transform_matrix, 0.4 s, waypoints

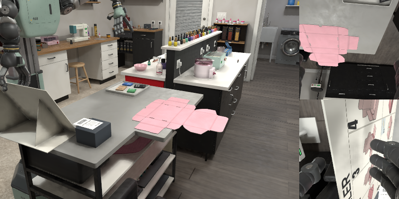R 409 -443 249, 0 -10 -99, -1 99 -10, 63, tips 0 -43 145, 23 37 147, 0 37 147, -23 37 147. L 524 298 426, 38 0 -92, 0 100 0, 126, tips 0 76 145, 23 -74 147, 0 -74 147, -23 -74 147. Base. Camera 1394 -1099 588, -42 84 -36, 89 45 1
right matrix: -1.000 -0.014 -0.004 0.409 -0.013 0.995 -0.103 -0.443 0.006 -0.103 -0.995 0.249; gripper: 0.063; thumb: 0.000 -0.043 0.145; index: 0.023 0.037 0.147; middle: 0.000 0.037 0.147; ring: -0.023 0.037 0.147
left matrix: -0.925 0.004 0.380 0.524 0.003 1.000 -0.004 0.298 -0.380 -0.002 -0.925 0.426; gripper: 0.126; thumb: 0.000 0.076 0.145; index: 0.023 -0.074 0.147; middle: 0.000 -0.074 0.147; ring: -0.023 -0.074 0.147
base: 0.000 0.000 0.000

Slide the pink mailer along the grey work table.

right matrix: -1.000 -0.012 -0.001 0.409 -0.012 0.996 -0.092 -0.443 0.002 -0.092 -0.996 0.251; gripper: 0.067; index: 0.023 0.041 0.146; middle: 0.000 0.041 0.147; ring: -0.023 0.041 0.146
left matrix: -0.925 0.004 0.380 0.524 0.003 1.000 -0.005 0.298 -0.380 -0.003 -0.925 0.426
